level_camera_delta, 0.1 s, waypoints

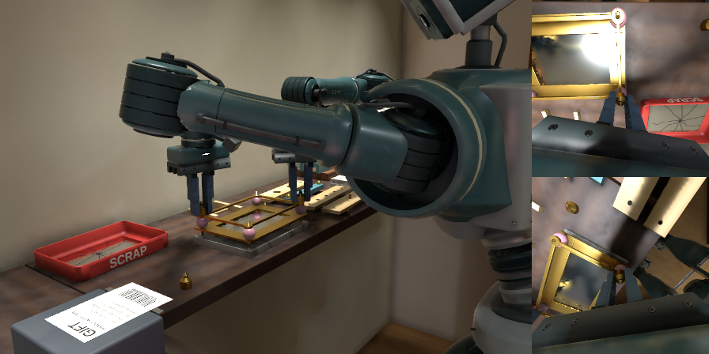R 66 268 972, 0 100 0, 99 0 12, 17. L -128 267 898, -1 100 0, -78 0 -63, 17. Base. Camera 1191, 0 23 97, 100 2 0

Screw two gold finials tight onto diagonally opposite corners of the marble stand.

R500501500500570500483 L500501500500569500483 B500500500
